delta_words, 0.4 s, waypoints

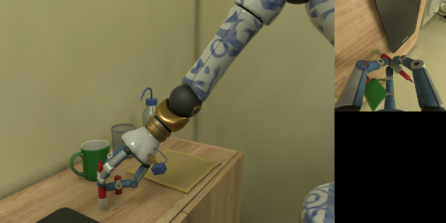R -140 311 559, -71 68 -19, -69 -72 4, 14, tips 0 -13 145, 14 6 145, -15 7 146. Camera 389, 0 26 96, 100 1 0

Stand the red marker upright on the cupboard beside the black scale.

R down 3 tipaway 0 close 14t500501500i494498498m508499497
